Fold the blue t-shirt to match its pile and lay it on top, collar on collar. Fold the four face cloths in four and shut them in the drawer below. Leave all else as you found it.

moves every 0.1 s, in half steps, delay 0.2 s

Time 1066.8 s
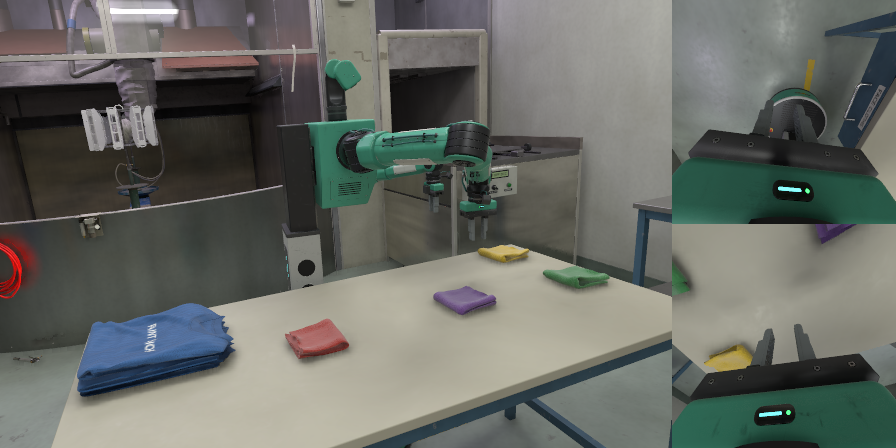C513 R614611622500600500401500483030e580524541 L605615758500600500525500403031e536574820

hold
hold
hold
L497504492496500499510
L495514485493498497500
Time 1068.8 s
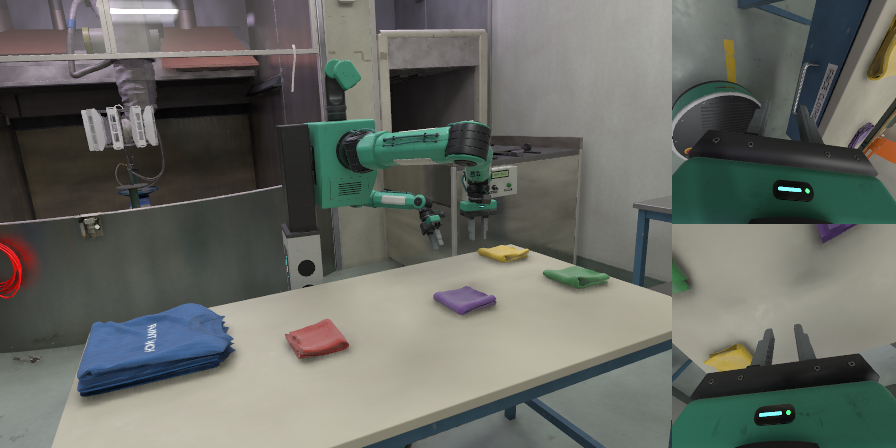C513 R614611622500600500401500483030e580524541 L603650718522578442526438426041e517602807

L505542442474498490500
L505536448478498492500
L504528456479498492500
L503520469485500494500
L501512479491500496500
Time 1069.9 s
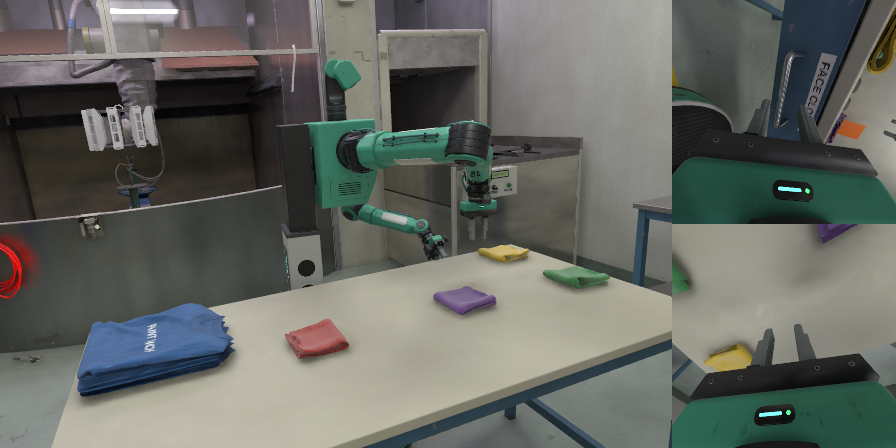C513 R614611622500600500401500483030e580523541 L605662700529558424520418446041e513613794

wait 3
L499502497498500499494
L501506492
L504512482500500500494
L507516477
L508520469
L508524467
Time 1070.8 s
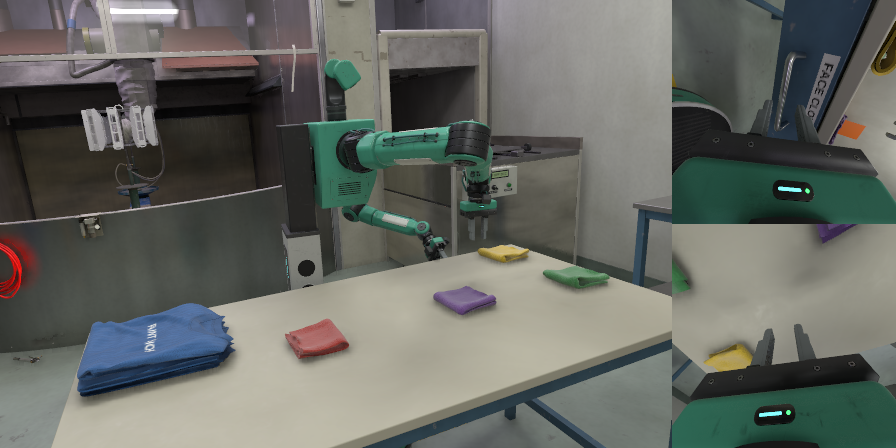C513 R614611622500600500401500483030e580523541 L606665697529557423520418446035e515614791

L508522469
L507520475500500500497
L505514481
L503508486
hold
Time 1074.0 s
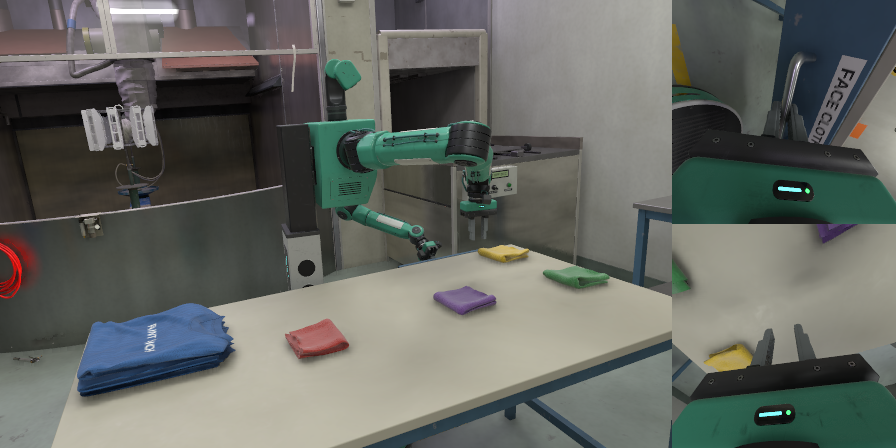C513 R614611622500600500401500483030e580524541 L599672714529557423520418446012e504611800

L481494551e479482526
L481494551
L481494551
L483496545
L486494537
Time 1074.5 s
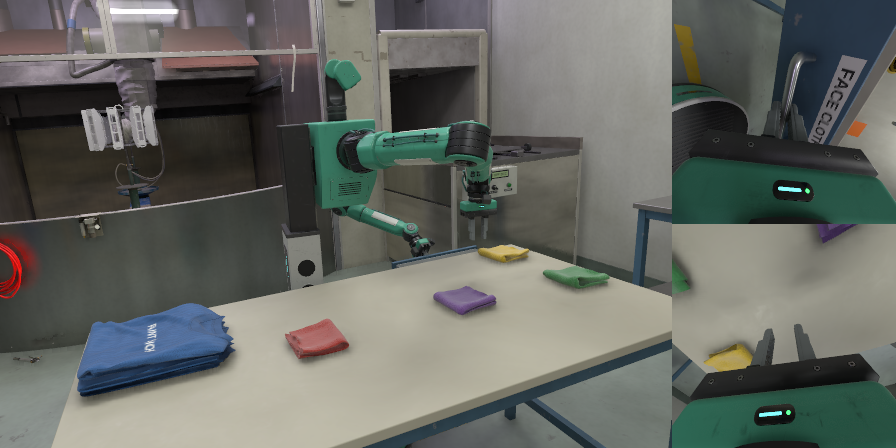C513 R614611622500600500401500483030e580524541 L594672727529557423520418447012e498607806

L489496530
L492496521
L496496511
hold
hold
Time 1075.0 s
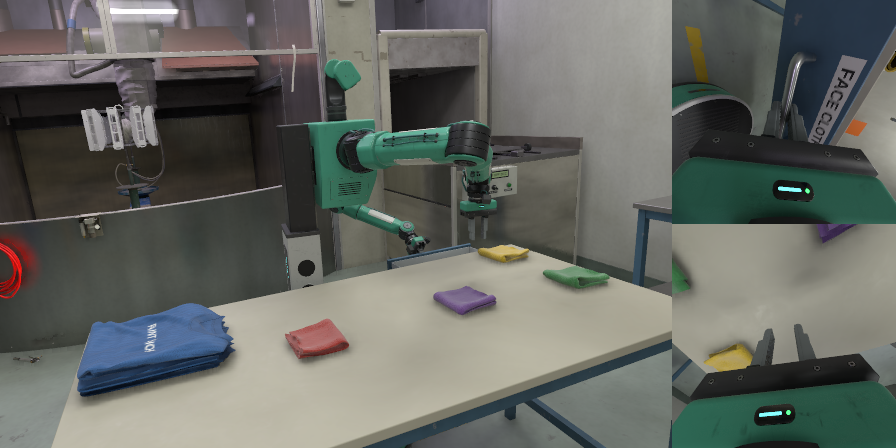C513 R614611622500600500401500483030e580524541 L591672735529557423520418446012e495605808

L496496509
L494496515
L492496522
L489496530
L486496537
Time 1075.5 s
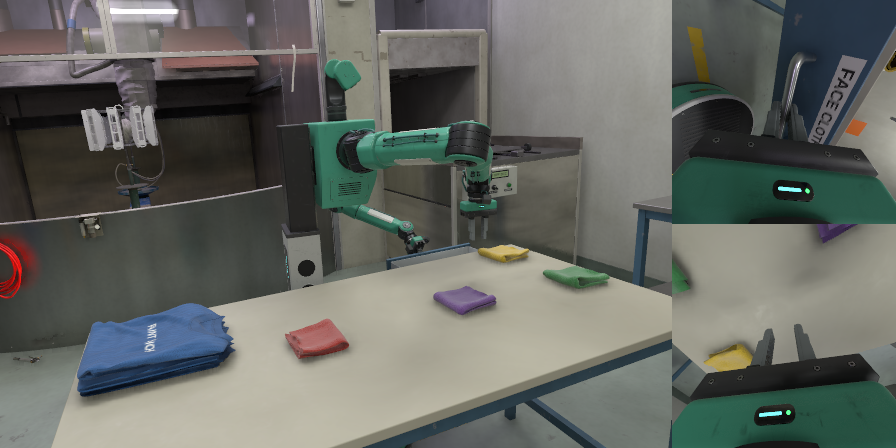C513 R614611622500600500401500483030e580524541 L590672737529557423520418446012e494604809

L484496541
L483498545
L483498545
L485498539
L487498534
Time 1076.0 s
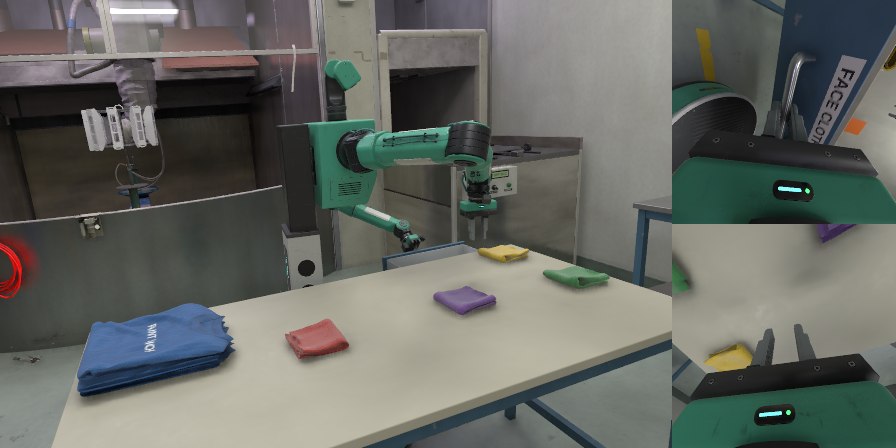C513 R614611622500600500401500483030e580524541 L587672747529557423520418447012e489601812

L490498526
L493498519
hold
L498498506
hold
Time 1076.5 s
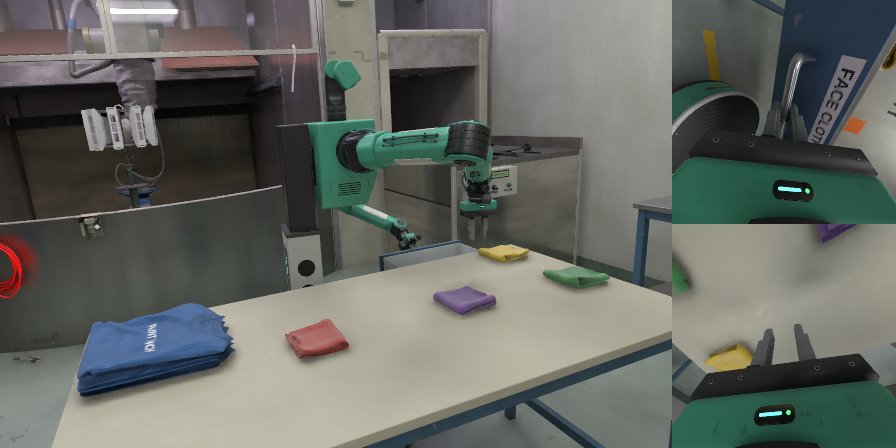C513 R614611622500600500401500483030e580524541 L585672752529557423520418447012e487600814

hold
L497498507
L495498513
L493498519
L492498522
L489498528
L488498532e495486513
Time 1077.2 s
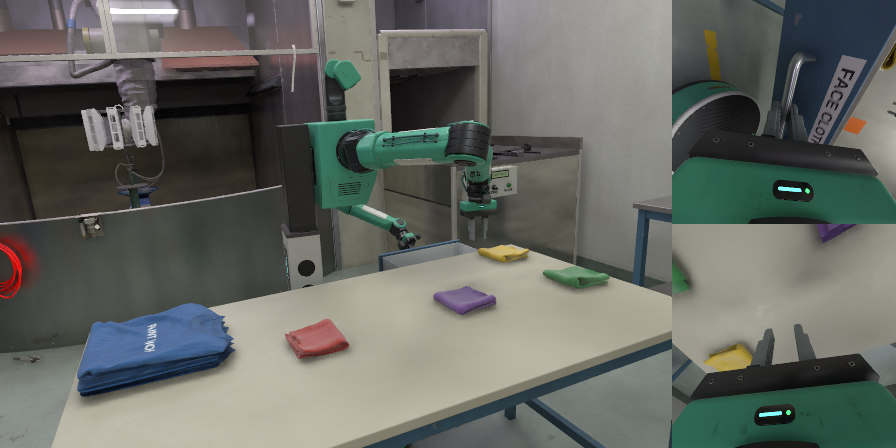C513 R614611622500600500401500483030e580524541 L584672754529557423520418447012e486599814

L487498534e495484513
L487498534
L488498532
L490498526
L493498519
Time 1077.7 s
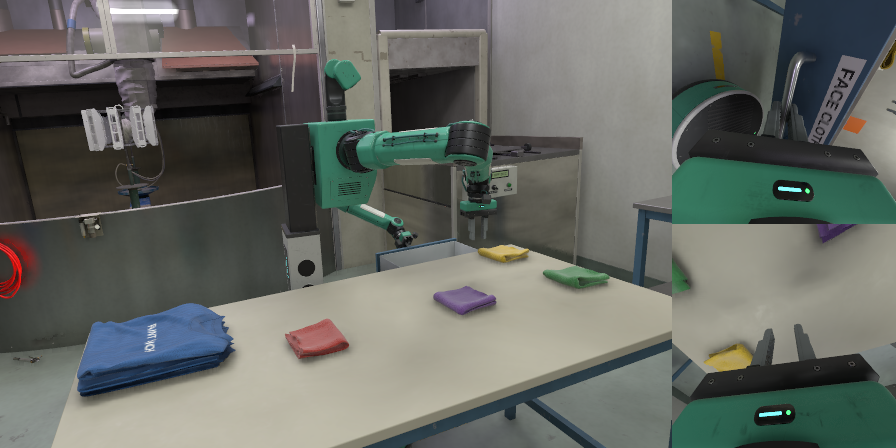C513 R614611622500600500401500483030e580524541 L581672762529557423520418447012e484596817

L494498515
L494498517
hold
hold
L497498507502500501522
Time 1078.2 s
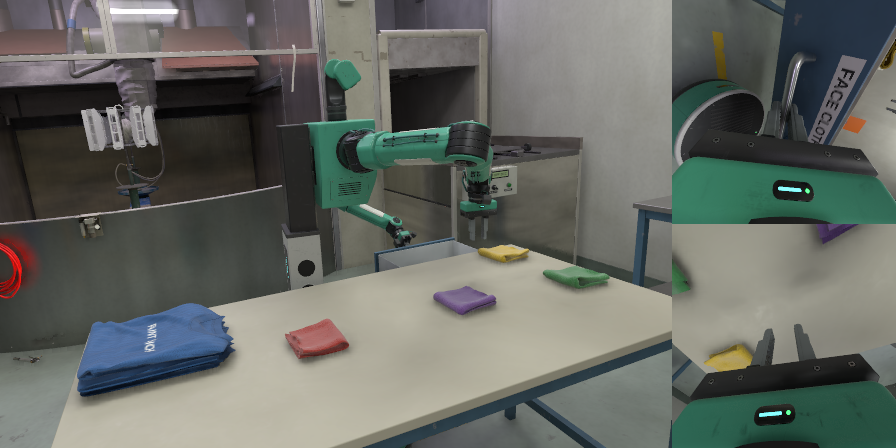C513 R614611622500600500401500483030e580524541 L580672764529557423520418447012e483595817

L500498500
L501498498
L498502495500500500500
hold
L498500499
hold
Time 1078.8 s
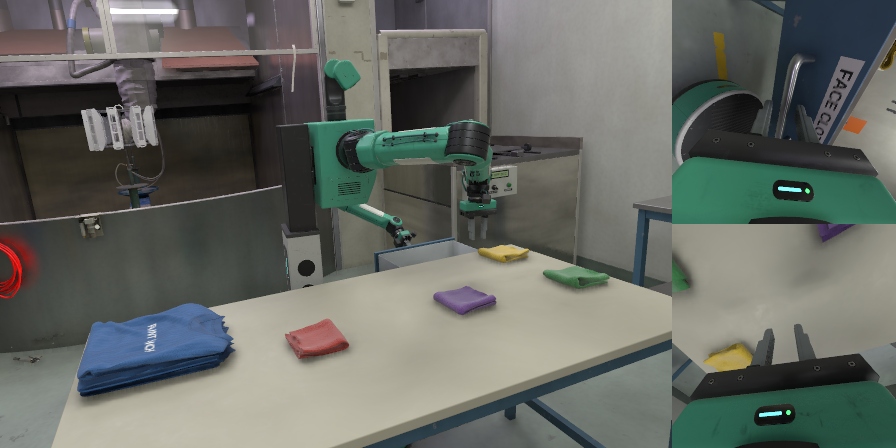C513 R614611622500600500401500483030e580524541 L581672764529557423520418446034e484595817

hold
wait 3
L499498497
hold
hold
hold
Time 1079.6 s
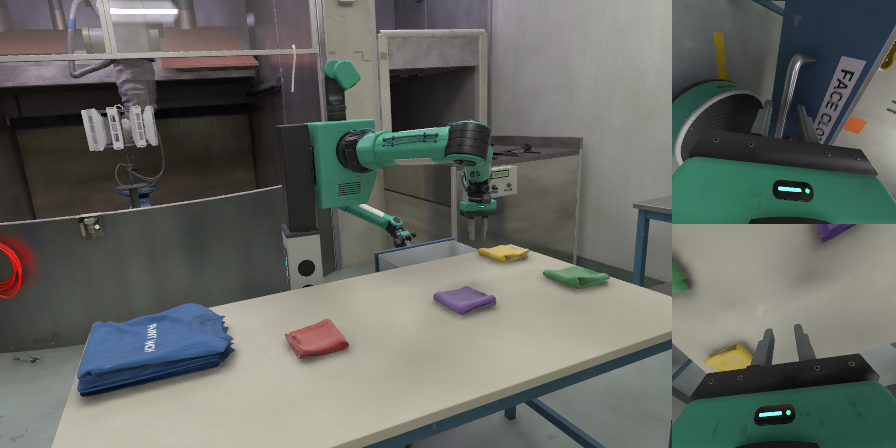C513 R614611622500600500401500483030e580524541 L581672763529557423520418446034e484596817

R501498498500500500520 L495496509
R504498495 L491490518
R507500492501498498500 L487482529
R509500488501498496500 L483474539
R512500485 L485460535506502500500
R516500485501498496500 L489444524515504501500
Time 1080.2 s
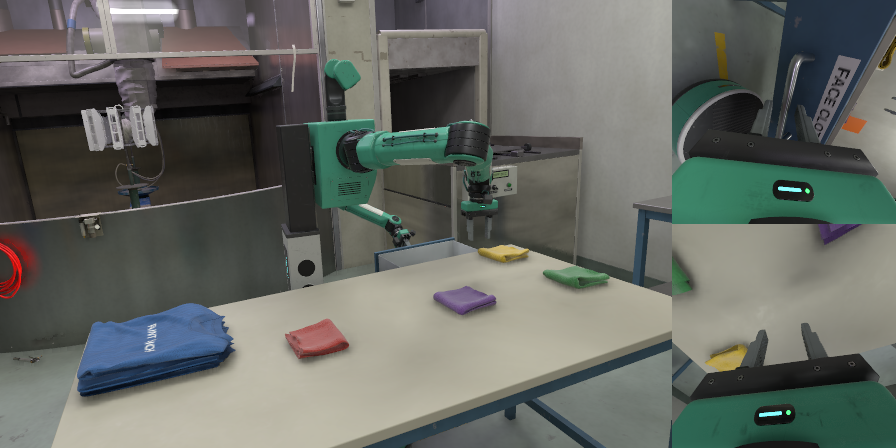C513 R616611621501600501402501483050e579524540 L579669768529557423521418446034e481592820

R517500483 L494434511521506501500
R517500483501498496500 L497430503525506503500
R517500483 L497428501526508504500
R517500483501498496500 L498430499527508502500
R517500483501498496500 L498436499527508502500
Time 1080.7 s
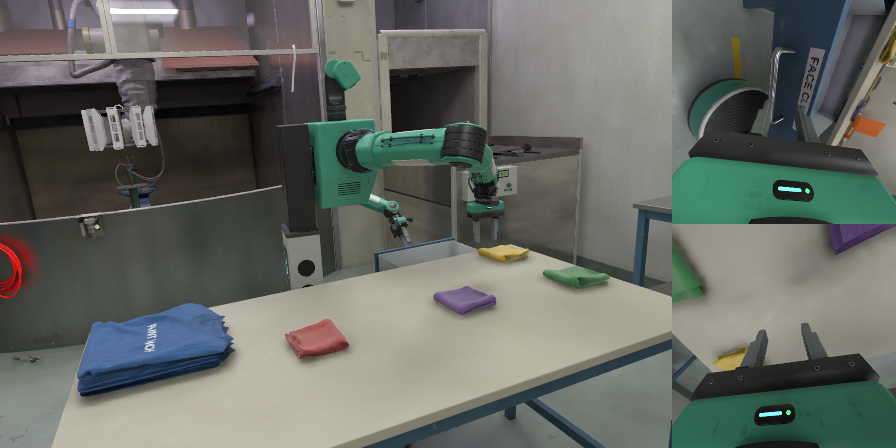C513 R620611617504600502402504481050e577525538 L577654772525570433519429432034e481575830

R517500483501498496500 L497446497526512504500
R516500485501498496500 L498456493523516500500
R516500485 L502462488520520499500
R517500483501498496500 L505466481519524501500
R517500483 L507466475519524501500
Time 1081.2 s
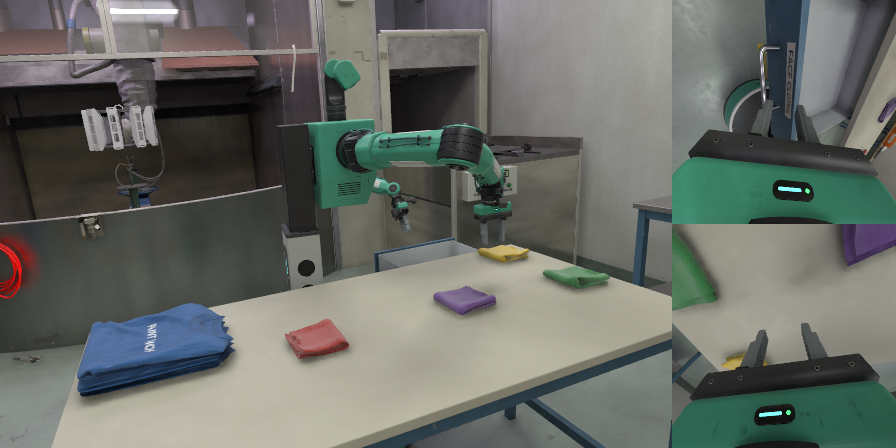C513 R625612612506600503402507479050e574525536 L577639772518585450511448416034e485568834

R517500483501498496500 L508466469518524498500
R517500483 L511468466518524498500
R517500483500498496500 L513470460520522499500
R516500485501498496500 L515472454519522501500
R517500483501498496500 L519474449519524501500
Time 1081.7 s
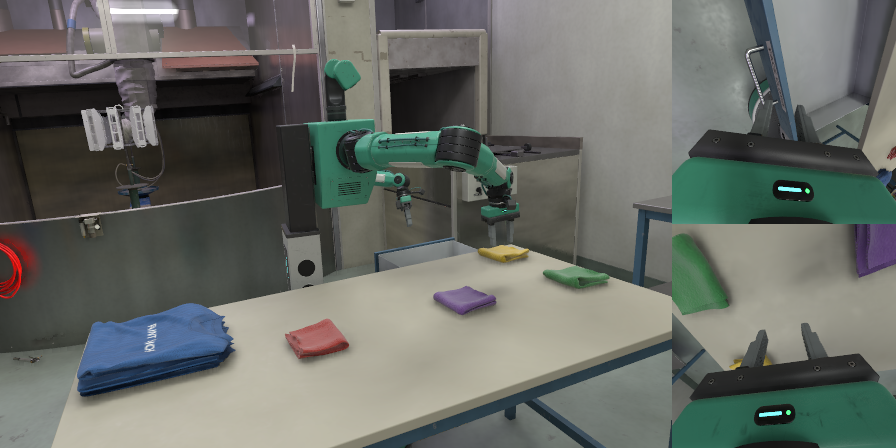C513 R630612608509600504403510478050e572526535 L580630764508592463491464407034e497574831

R517500483501498496500 L521474444520524499500e584530470
R516500485501498496500 L523476440518522498500
R517500483 L523480438517522500500
R516500485501498496500 L525484435517522500500
R516500485 L527486433518522498500
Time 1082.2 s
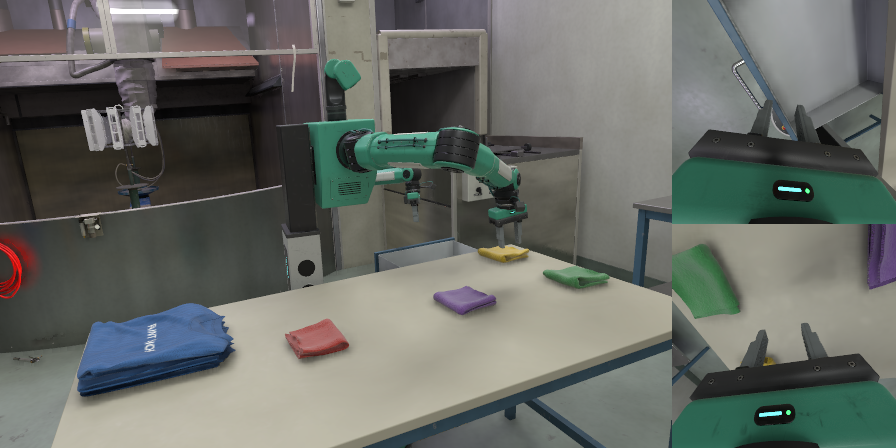C513 R636613603512599505404513476050e571527534 L586624749502598479471480406034e519583822

R515500482501498496500 L527488433517522500500
R515500484 L525490435515520499500
R514500486500500496500 L522494442513516499500
R512498490500498496500 L518496451511514500500e565490458
R508496495 L513496466509510499500e552480475
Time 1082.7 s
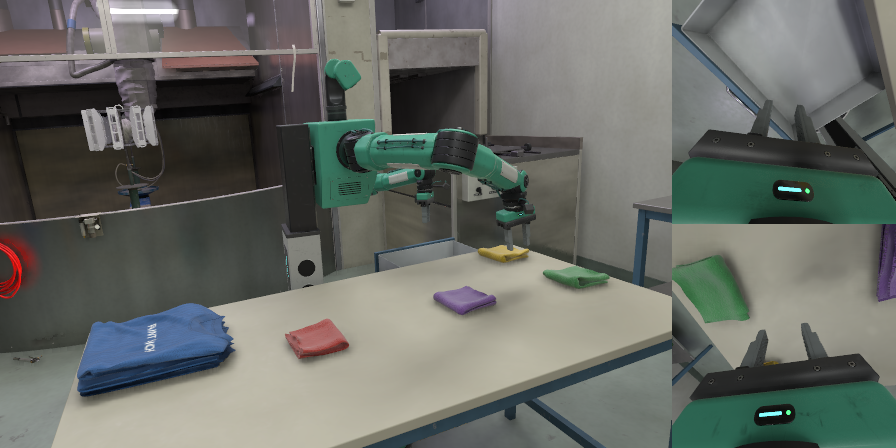C513 R641613599514599507404516475050e570527533 L593621731500600494453495412034e542587807

R505496498e507492505 L508496478505506498500e536482484
Le518490492
L499500497
L497500501500500500500
L497498501
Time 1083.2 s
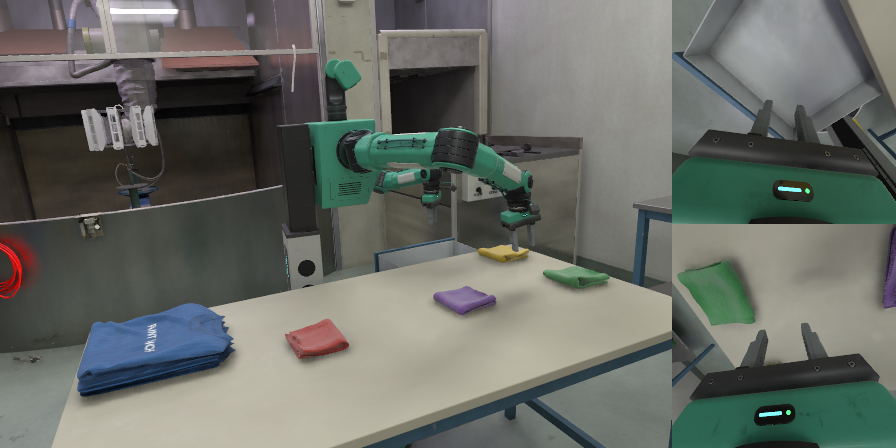C513 R643613597516598507405517474050e570526533 L596621724500600500448500415034e550584803

hold
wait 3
L499498504
hold
hold
hold
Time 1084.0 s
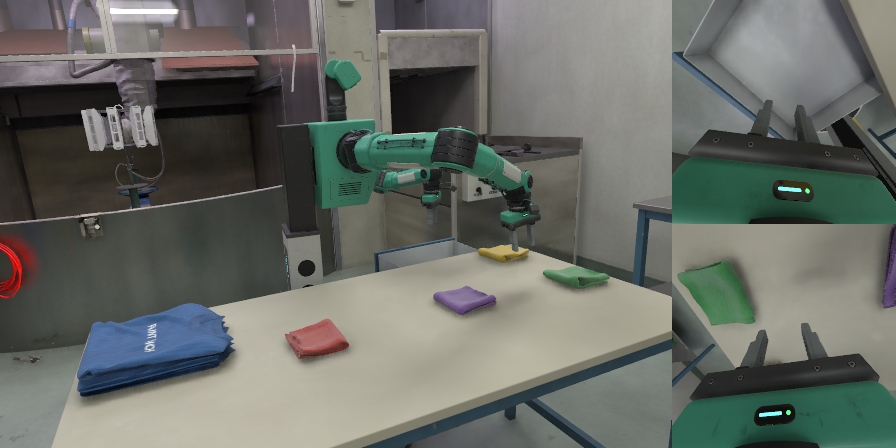C513 R643613597516599507405517474050e570526533 L596621724500600500448500415034e550584803

R500500500501500498500 L502500494500502500516
R504502500 L510500485501506498500
R511506498500500496500 L520498469502510494500
R519510496498500495500 L528498459505512493500
R523512496498498495500 L534500449505516493500
R527514497498498493500 L542500441505518491500
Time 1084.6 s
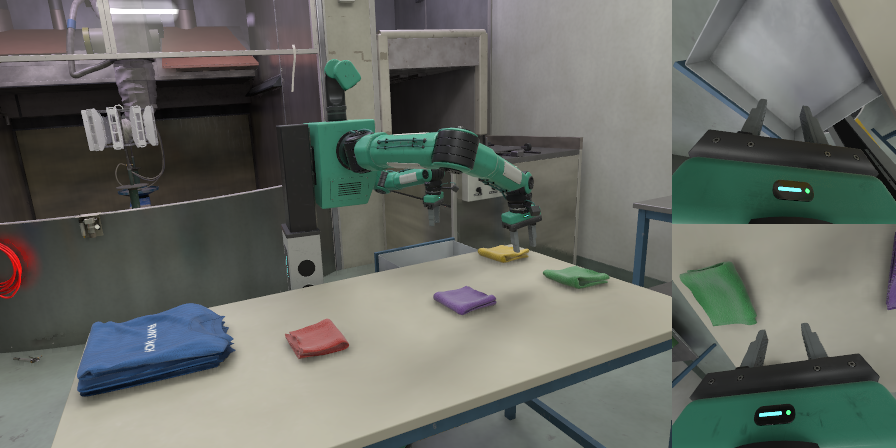C513 R645615597518598507405519474050e571527534 L600621719502600501443503418050e555584797

R527514495498498493500 L543500437506518489500
R527514495498500493500 L544500435506520489500
R527514495499500491500 L544500435506520489500
R526514495499498491500 L543500437504520489500
R526514495498498493500 L543500437504520489500
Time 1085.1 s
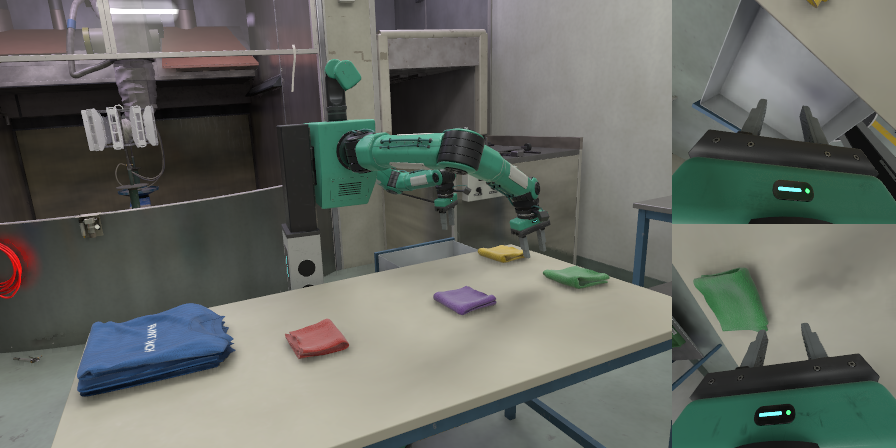C513 R653619595523597505407524473050e575528537 L612621703511599506431512429050e568582781

R527514495498498493500 L543502437506518489500
R527514495497498492500 L541504436509516493500
R527514495497500490500 L540506438511516493500
R527514497498500493500e521502517 L540510438514514492500e532474420
R527514495498498493500e523502517 L542514441514514492500
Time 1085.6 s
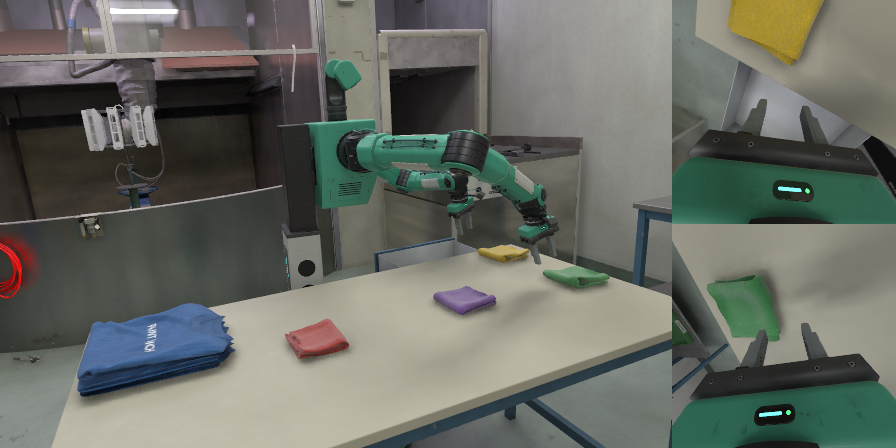C513 R661624593530595504409530471050e579529539 L624623685520597511421522443050e577578762

R527514495498498493500e521504517 L542518441513514494500
R526514495498498493500 L537520441513512494500
R523510496498500493500 L532518448513512494500
R519510496498500493500 L527514457511510493500
R513506499 L520510471506506496500
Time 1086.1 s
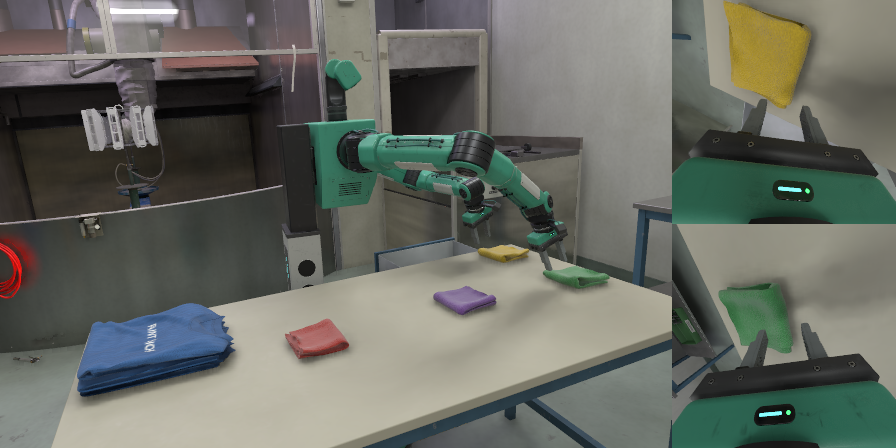C513 R669629592536593503412535469050e583530543 L636628669526594521416533457050e582572740

R508502501499500497500 L512506481503504497500
L505504491
R499498502501500498500 L500500500501502498500
L497498503
hold
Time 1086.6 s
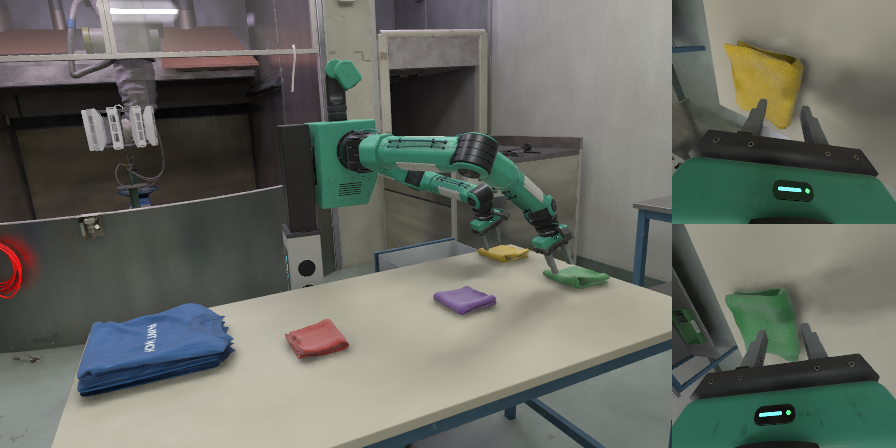C513 R672630591538592503413537469050e584531544 L640630662530592525415537463050e582571732

hold
L499502502
L500508504
L500516504
L502524507
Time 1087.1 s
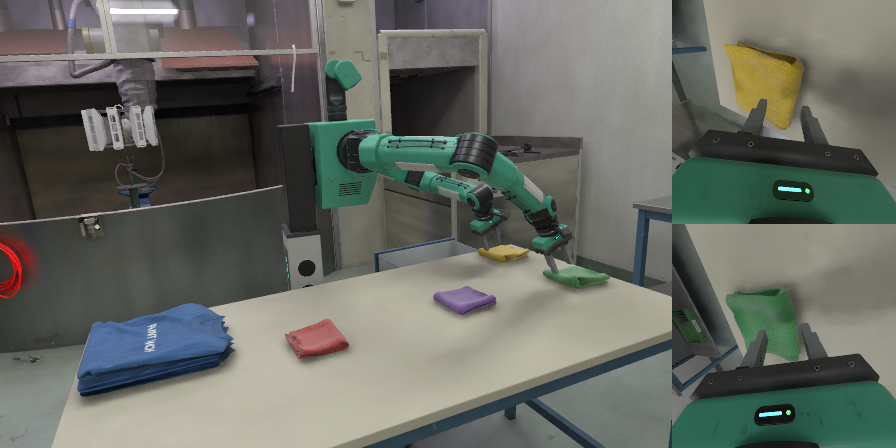C513 R672630591539592503413538469050e584531544 L640631662530592524415538463050e582572732

L503530508
L505532510500498500500
L503530510
L501526509
L500518506
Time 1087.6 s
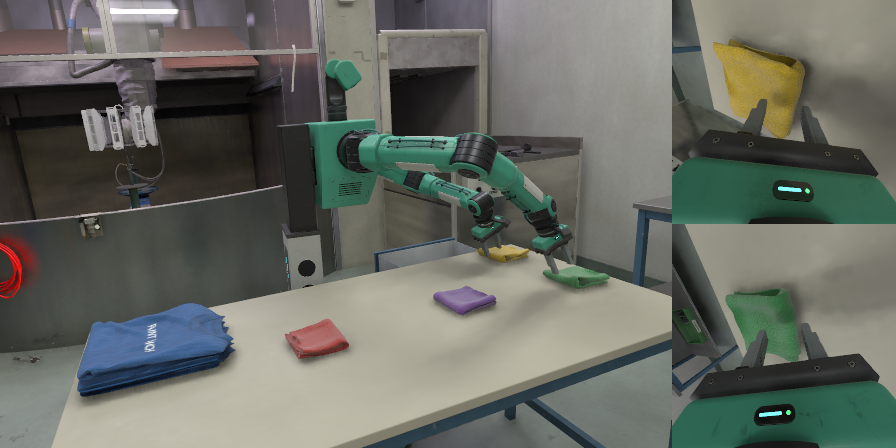C513 R672630591539592503413538469050e584531544 L642639664530592525415538463050e580575732

L500512504
hold
hold
hold
L508508507500500500497
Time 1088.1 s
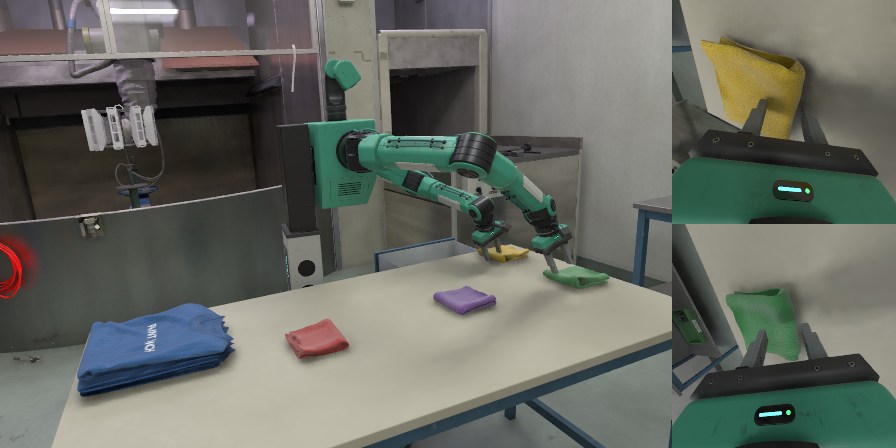C513 R672630591539592503413538469050e584531544 L642642665530592524415537463050e580576732

L515510510
L519512512
L517512511501498496497
hold
L510512508502498494497
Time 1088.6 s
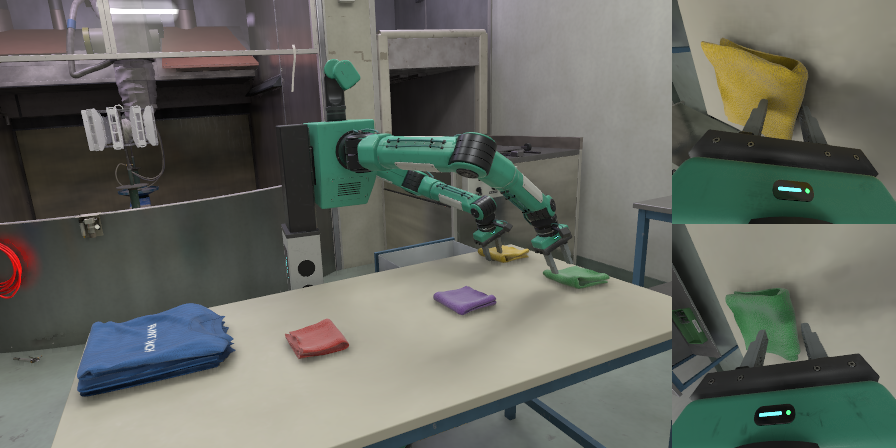C513 R672630591539592503413538469050e585531544 L643642666528593524414535463045e580576731

hold
L508512507502498494497
hold
L506510507501498496497
hold
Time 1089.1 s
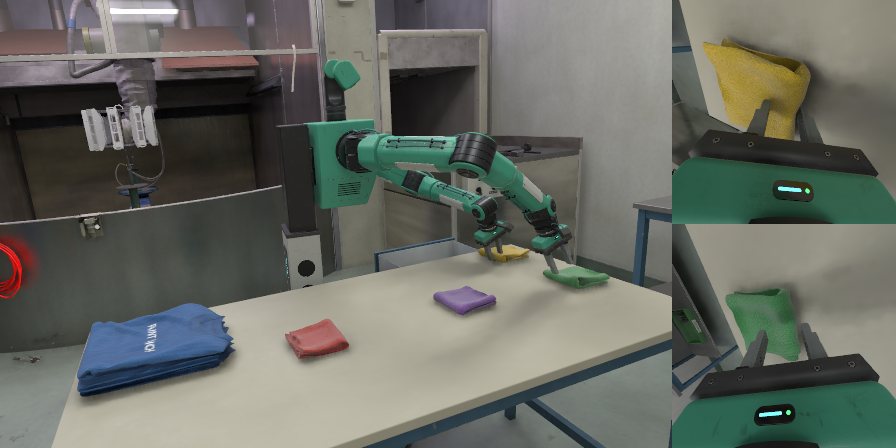C513 R672630591539592503413538469050e585531544 L644642666528593524414536463040e580576730

L506510507501498496497
hold
L504508506501500496497
L504508506501500496494
L504508506501498496494
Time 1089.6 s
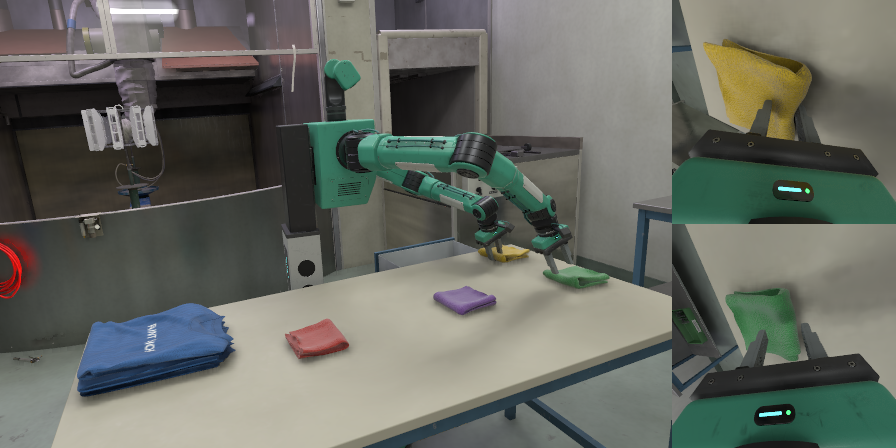C513 R672630591539592503413538469050e585531544 L645642666528593524414536463033e580576730

L502508505500498496494
L500506504500500496494
L499506504501500498494
L499506504500500500494
L497504501500500500494
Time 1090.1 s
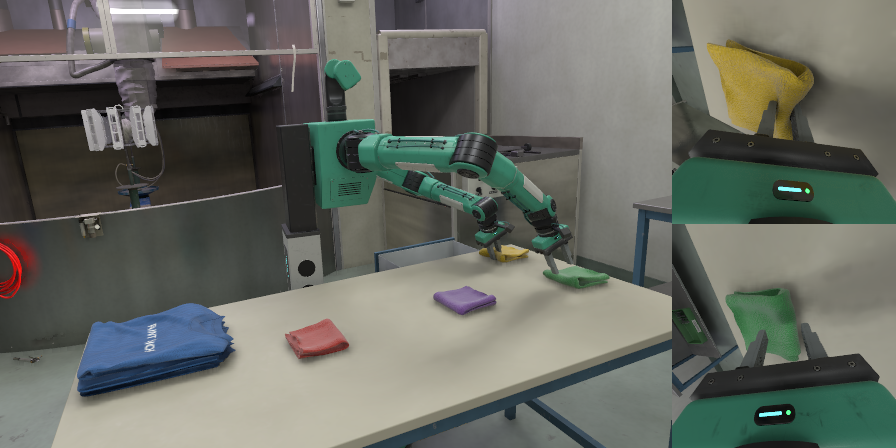C513 R672630591539592503413538469050e585531544 L645643666530592524415537463020e580576731

hold
L495506502499500502494
L495504502499500502500
L495498502
L497490501
